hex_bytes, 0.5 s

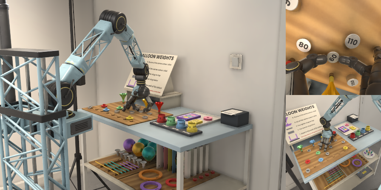R -16 567 2236, 0 100 0, -90 0 45, 28, tips 0 -28 157, 30 113 166, 0 23 160, -30 115 165. Camera 584, 0 20 98, 100 1 0

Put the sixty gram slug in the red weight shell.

8D56EB5DF800800800EB680082E7F580077D84C8007BB7EA80079F840
